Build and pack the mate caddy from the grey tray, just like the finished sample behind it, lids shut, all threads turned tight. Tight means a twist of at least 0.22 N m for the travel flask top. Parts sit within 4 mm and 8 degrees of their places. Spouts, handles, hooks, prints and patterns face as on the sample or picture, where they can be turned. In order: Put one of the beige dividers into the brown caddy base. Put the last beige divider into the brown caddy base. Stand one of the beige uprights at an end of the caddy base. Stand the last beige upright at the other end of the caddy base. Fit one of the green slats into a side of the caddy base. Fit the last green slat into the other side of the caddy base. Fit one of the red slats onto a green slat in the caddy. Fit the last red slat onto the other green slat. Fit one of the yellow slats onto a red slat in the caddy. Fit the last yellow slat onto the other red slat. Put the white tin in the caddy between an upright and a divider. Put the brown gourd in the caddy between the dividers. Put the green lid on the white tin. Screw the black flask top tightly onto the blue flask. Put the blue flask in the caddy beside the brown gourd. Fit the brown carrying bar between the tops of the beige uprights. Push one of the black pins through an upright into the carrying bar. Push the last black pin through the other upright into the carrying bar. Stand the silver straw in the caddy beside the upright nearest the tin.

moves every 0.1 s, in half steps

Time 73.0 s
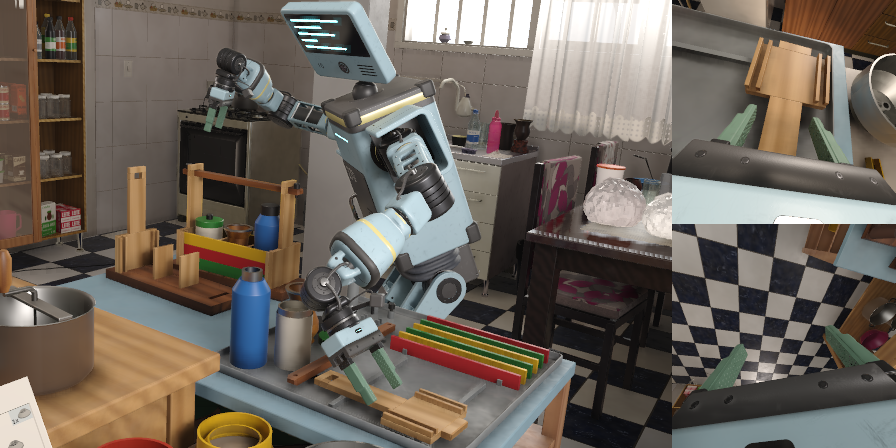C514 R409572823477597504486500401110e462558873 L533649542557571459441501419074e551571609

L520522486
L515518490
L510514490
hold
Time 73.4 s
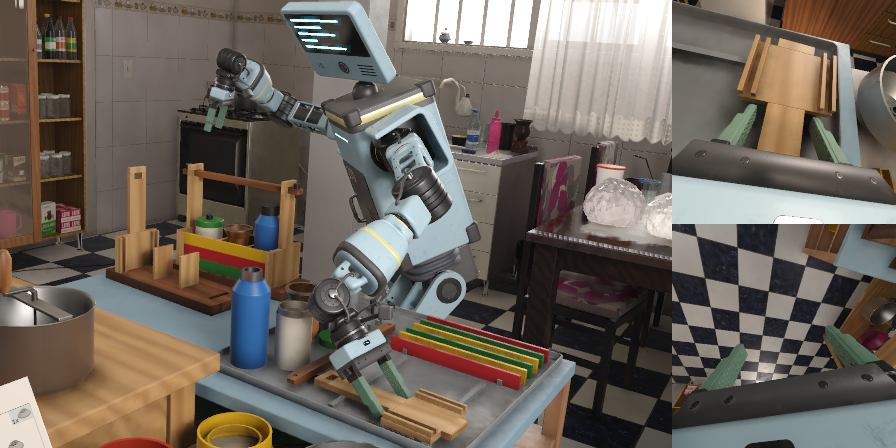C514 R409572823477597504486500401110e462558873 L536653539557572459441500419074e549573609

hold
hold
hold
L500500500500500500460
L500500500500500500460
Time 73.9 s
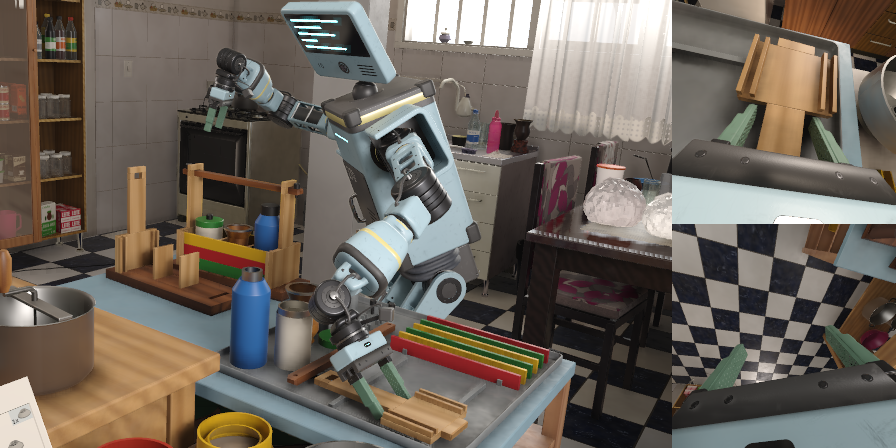C514 R409572823477597504485500401110e462558873 L537654538557572459441500419067e549573609

L500500500500500500460
L500500500500500500460
L500500500500500500490
L500500500500500500490
L500500500500500500490
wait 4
L500486500
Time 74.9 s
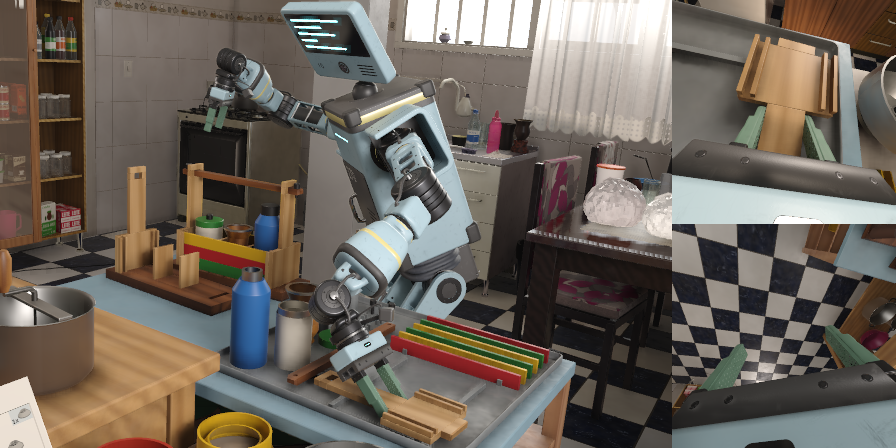C514 R409572823477597504486500401110e462558873 L537654538557572459441500419050e549573609

L500470500
L500450503502494503500
L494434509503486505500
L479426522505478511500
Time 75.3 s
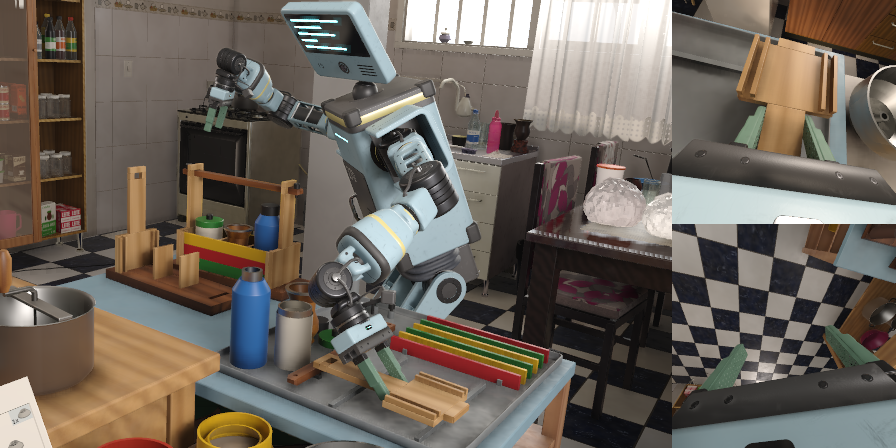C514 R409572823477597504485500401110e462558873 L536644539557574463445500416050e553569609

L465426537506472515500
L456430548504468517500
L446438555504468517500
L440446561504468517500
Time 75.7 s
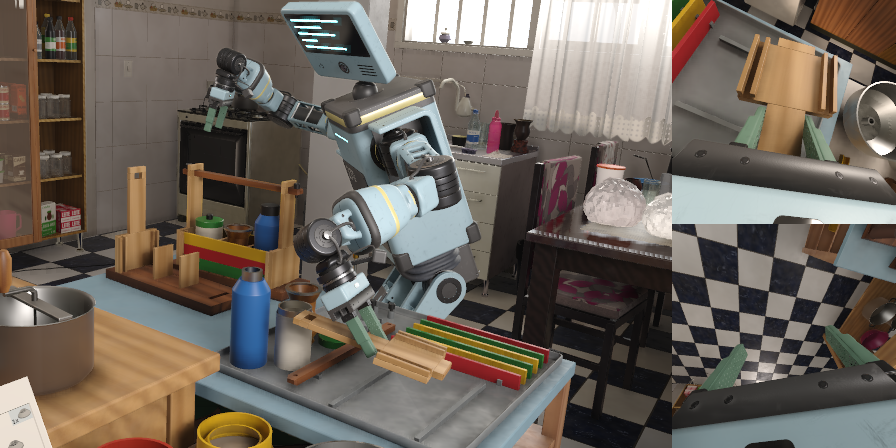C514 R409572823477597504485501401110e462558873 L527629549553582479465498406050e555565609

L437452564504468517500
L436456565503468518500
L431458565501468519500
L431460565499468520500
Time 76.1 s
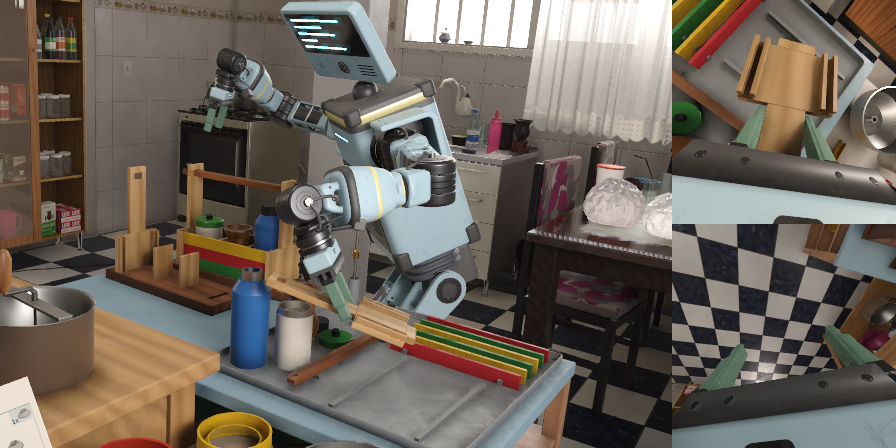C514 R409572823477597504485501401110e461558873 L515620561547588491486497401050e553564609

L429462567498468518500
L429464567498468518500
L428466565498468518500
L428466565495468518500e483492497
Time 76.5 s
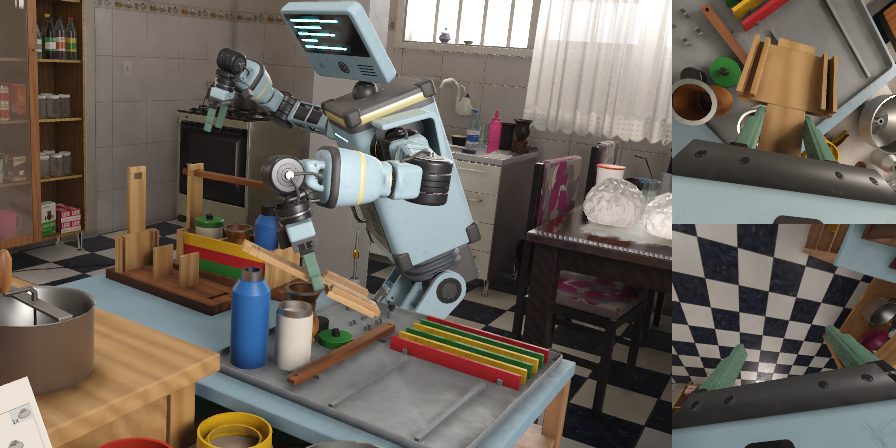C514 R409572823477597504485501401110e461558873 L498611577533594501514496401050e550564608

L428468565494468519500
L427470566494468519500
L428472568494468516500
L428472565492468516500
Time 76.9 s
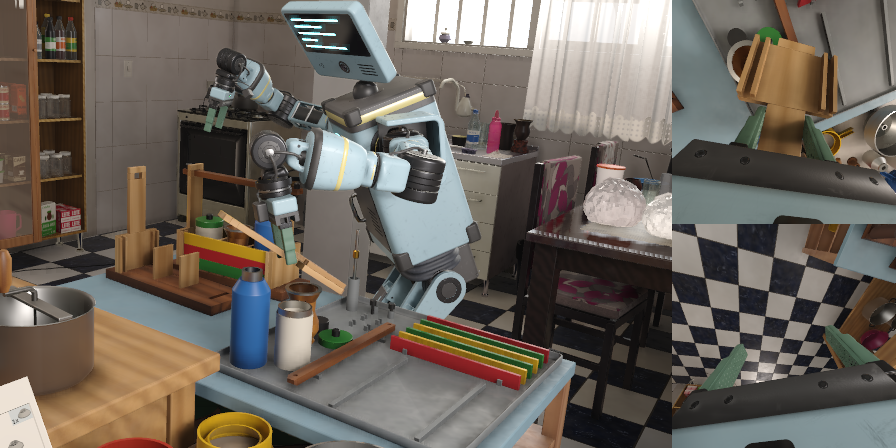C514 R409572823477597504485501401110e462558873 L482604592520598502538494408050e545563608

L428474565490470517500
L428476565490470517500e460494502
L427478563489468515500e456492504
L427480563488468514500
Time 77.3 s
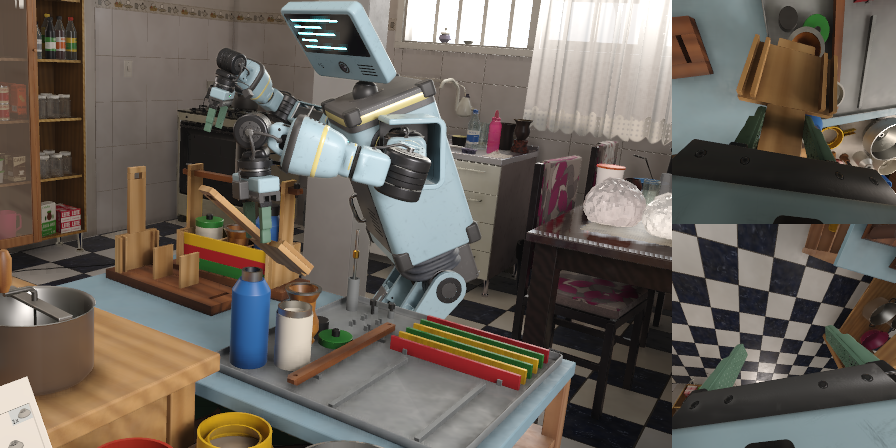C514 R409572823477597504485501401110e462558873 L467599606508600497559493420050e537562609

L427484566488468514500
L428488565488468514500
L428492565486468512500
L428498565485470510500
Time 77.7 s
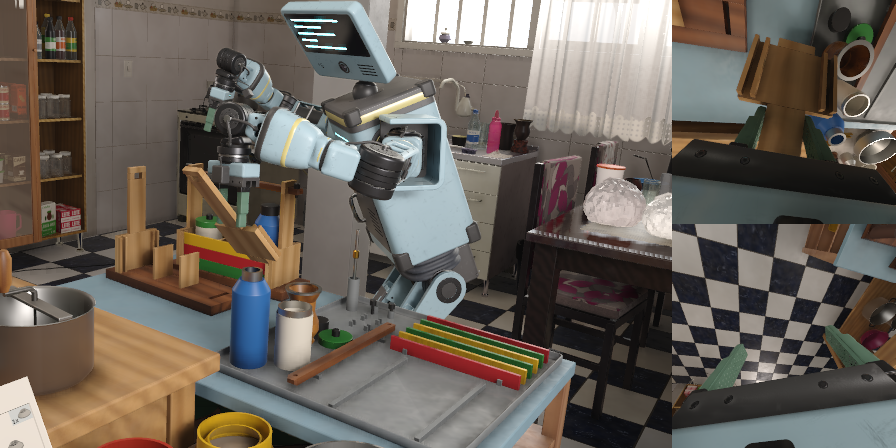C514 R409572823477597504485501401110e462558873 L451596620500599488578492437050e523562612

L430504564484470509500e424498527
L432514563484468509500e423498532
L435522560484468509500
L445536551483472507500
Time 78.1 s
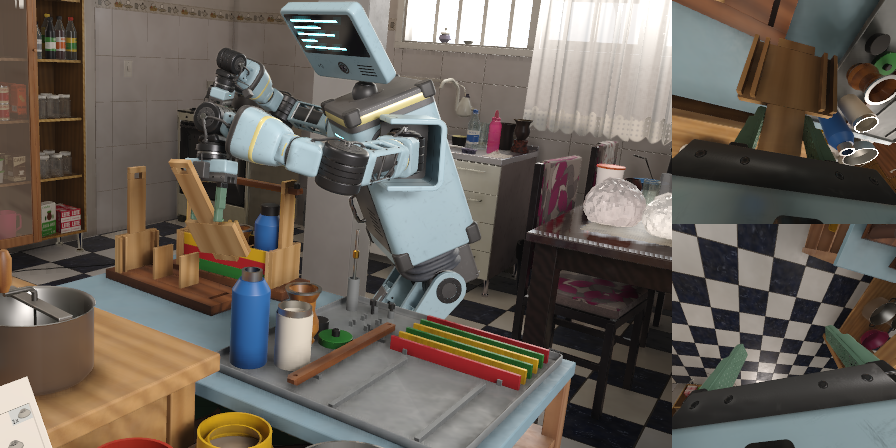C514 R409572823476597504485500401110e461558873 L436599634498597475591491459050e506563619

L457550540485474506500
L473548524489478505500
L490540510492486503500
L500522503496492501500
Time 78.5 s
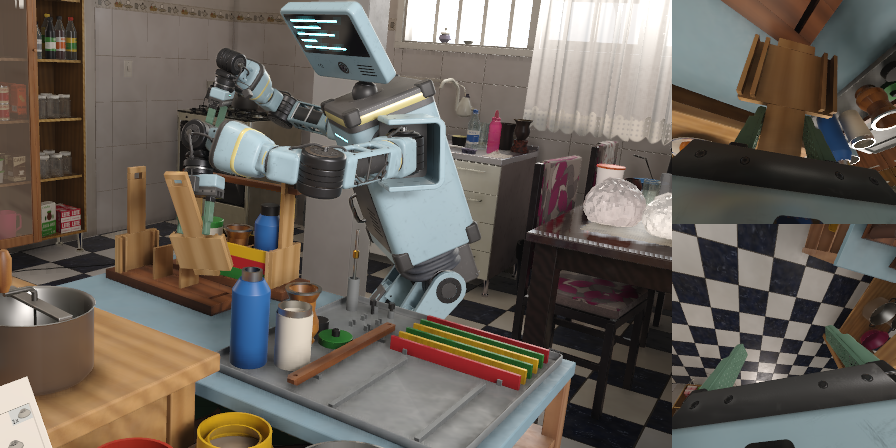C514 R408572823477597504485501401110e461558873 L429608640500594467596491474050e498567624

hold
hold
hold
B500499501
B501496505
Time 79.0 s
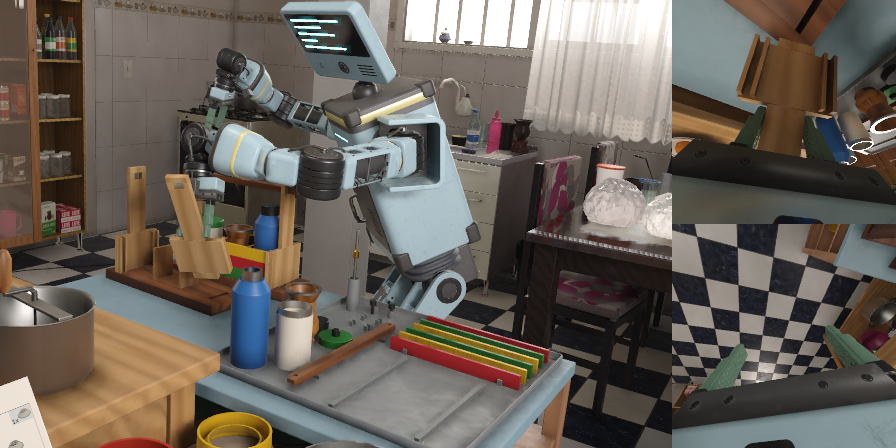C514 R408572823477597504486500401110e461558873 L429610640500594465597491476050e498568625

B503491511
B505486516
B506481521
B507478526
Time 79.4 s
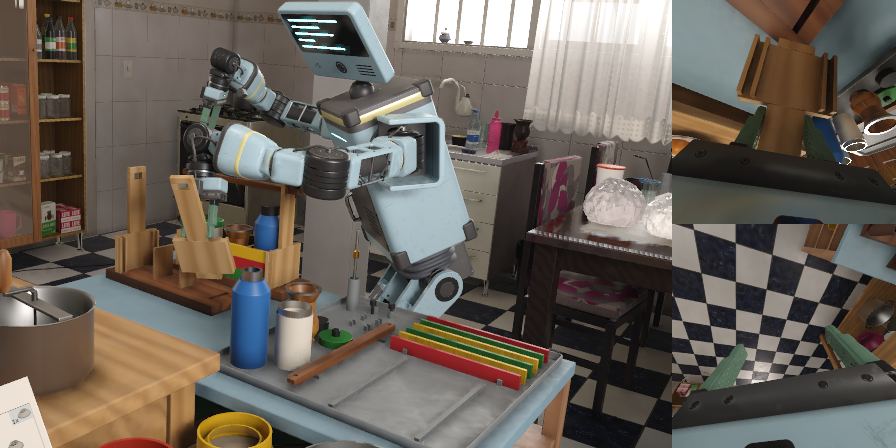C514 R403572822476597503490501400110e453558874 L432610639502594466598491481050e501568627

B508474531
B509471535
B510468538
B511467540
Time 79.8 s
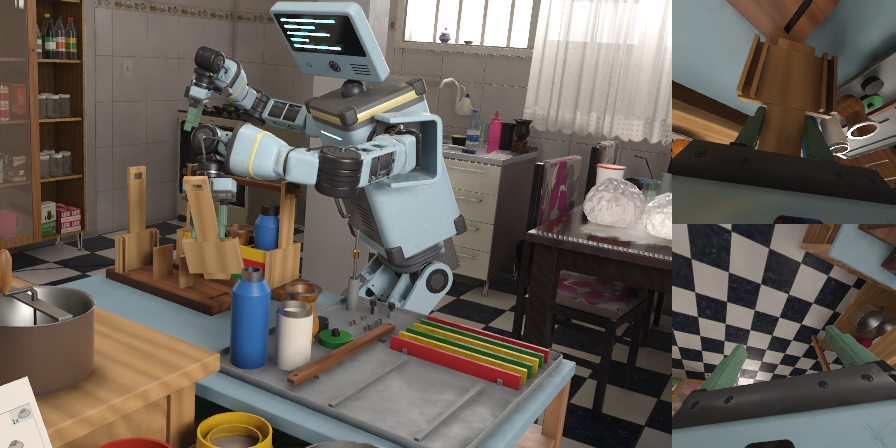C514 R390572818476597500500501400110e435558875 L438610639505594466599491491050e508568635

B512465542
B512464543
B512463544
B512464543
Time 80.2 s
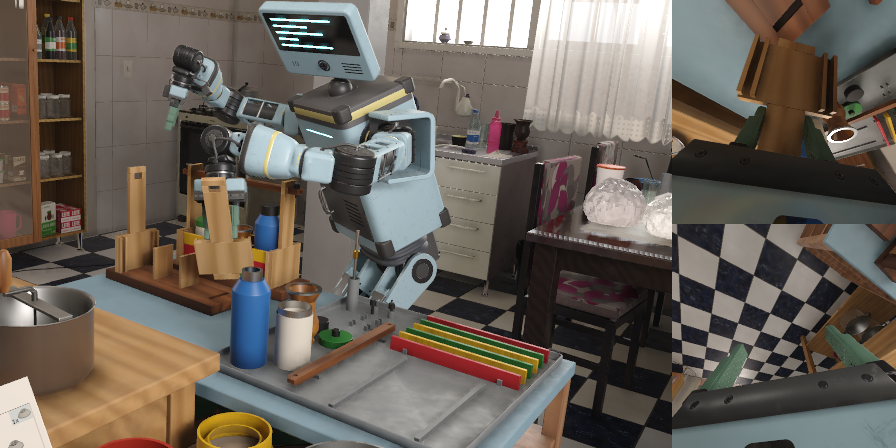C514 R375572811476597497514501401110e412558873 L446610640510594467600491504050e516568644

B512465542
B511466541
B510468539
B510470535
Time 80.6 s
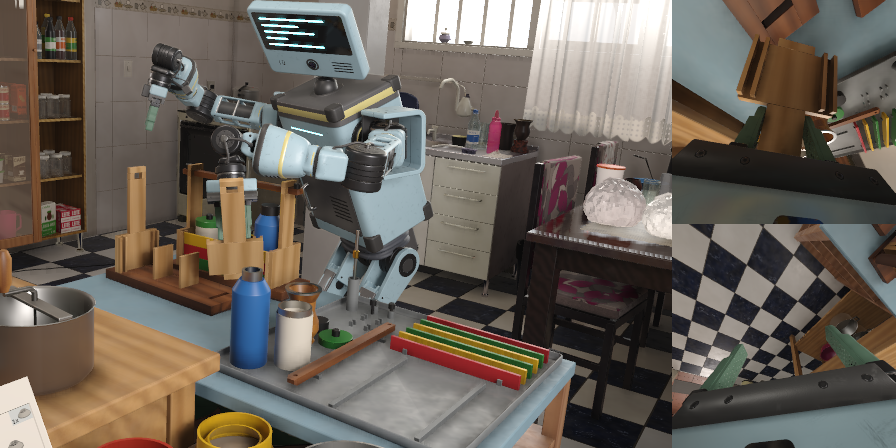C514 R361572802477597494526500403110e390558869 L453610642514594468598491516050e522568655

B509473531
B507477527
B506482523
B504486518
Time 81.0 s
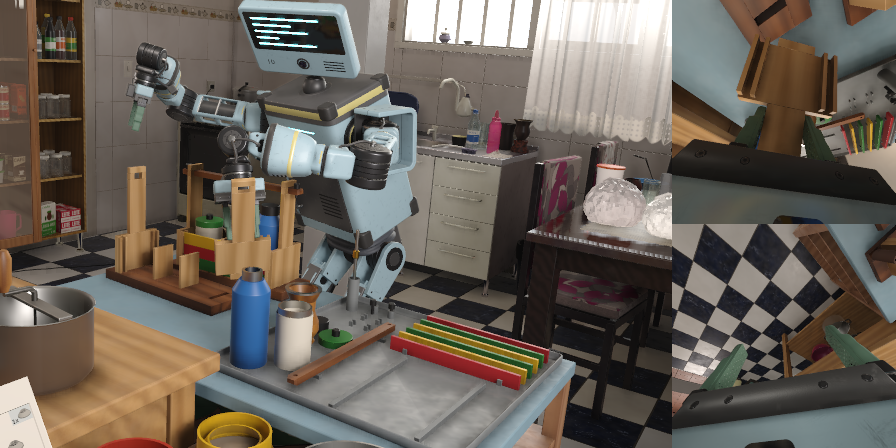C514 R352573796478597492534500406110e375558864 L457610643517594470596491525050e525568662

B503490513
B502494507
hold
hold
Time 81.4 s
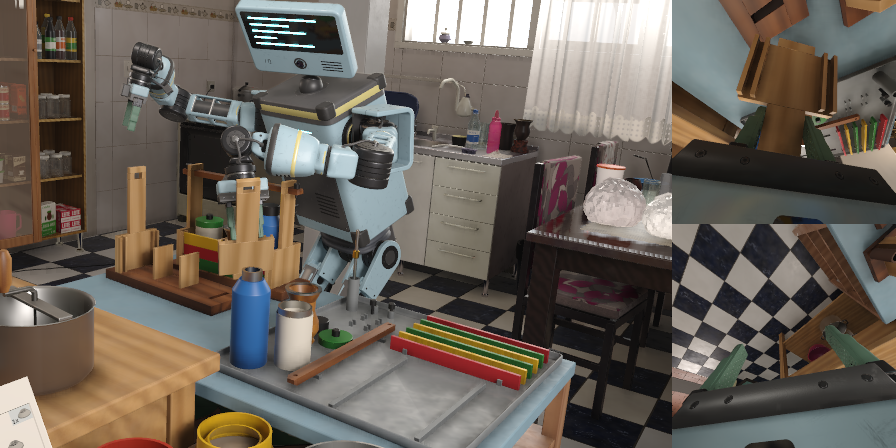C514 R350572793478597492536500407110e371558863 L459610644518594470596491527050e526568664

hold
hold
hold
L492500503497496500500
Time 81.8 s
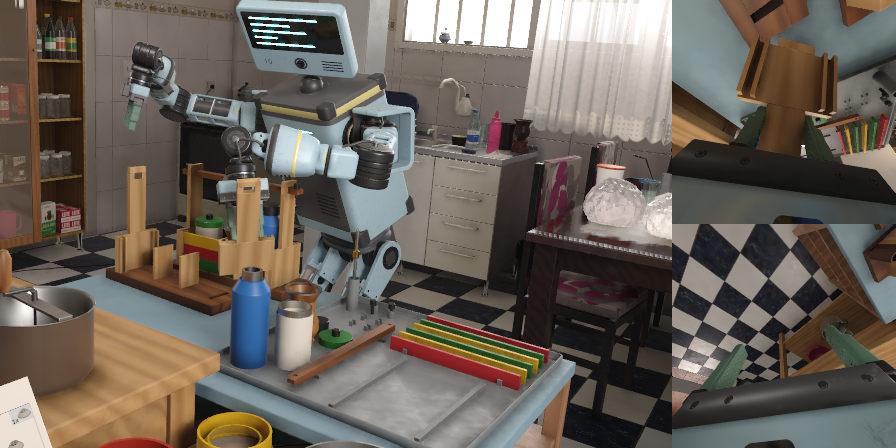C514 R350572793478597492536500407110e371558863 L459610644517594470596491527050e526568664

L486500505493490497500e480490502
L477500509489482495500e462482505
L468500510488476494500e448478510
L464500515487472492500e439478514
